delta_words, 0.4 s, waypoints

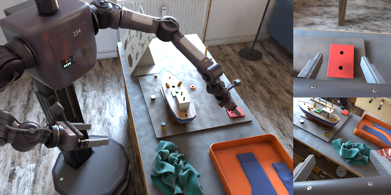R -171 623 479, 74 52 44, 63 -28 -72, 110. L 439 889 841, 64 76 10, 16 0 -99, 76. Base. Camera 945, -1 69 72, 100 1 0

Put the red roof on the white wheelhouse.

R right 0 L right 9 down 25 away 2 tipaway 0 close 40 B500500500
